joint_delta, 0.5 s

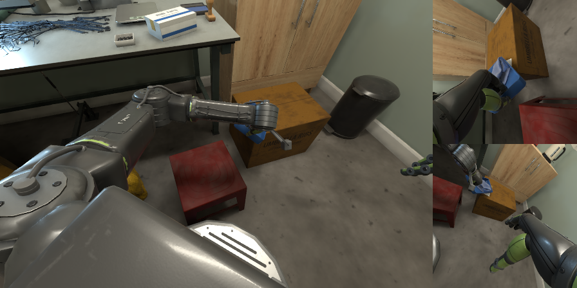R joints 100 84 -74 139 -89 75 -147, 344 -251 686, 0 1 -100, 91 41 0, 96, tips 15 -12 123, 21 106 124, 4 106 125, -13 107 122, -28 104 102. L joints 69 26 -85 97 32 -89 50, 532 120 469, 1 42 -91, -97 21 9, 0, tips 15 -41 124, 20 -54 125, 4 -52 125, -12 -50 122, -28 -50 109. Torso joints 21. Camera 86 33 981, 53 28 -80, 46 -89 0

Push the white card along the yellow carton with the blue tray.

R498501498501497497500500 L445586503703403414689500t499469484i499523488m501511494r501504497l500502499 T502
